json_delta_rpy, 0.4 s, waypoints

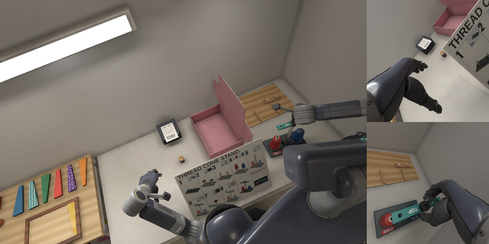R 376 -317 240, 0 -1 -100, 58 -82 1, 32, tips 15 23 124, 24 69 126, 7 70 126, -10 41 58, -22 41 53. L 400 380 218, 0 0 -100, -90 43 0, 96, tips 15 12 123, 21 -106 124, 4 -106 125, -13 -107 122, -28 -104 102. Base. Camera 16 249 1151, 56 -10 -82, -41 -89 -18

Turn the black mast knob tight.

{"right": {"position": {"x": -0.2, "y": 0.6, "z": -0.4}, "rotation": {"roll": 0.7, "pitch": 0.3, "yaw": 17.3}, "grip": 0.34, "thumb": {"thumb_x": 0.1, "thumb_y": -0.1, "thumb_z": 0.0}, "index": {"index_x": 0.0, "index_y": 1.5, "index_z": 0.0}, "middle": {"middle_x": -0.1, "middle_y": 0.4, "middle_z": -0.8}, "ring": {"ring_x": -0.1, "ring_y": -0.1, "ring_z": 4.6}, "little": {"little_x": 0.9, "little_y": -0.6, "little_z": 3.8}}, "left": {"position": {"x": 0.0, "y": 0.0, "z": 0.2}}}
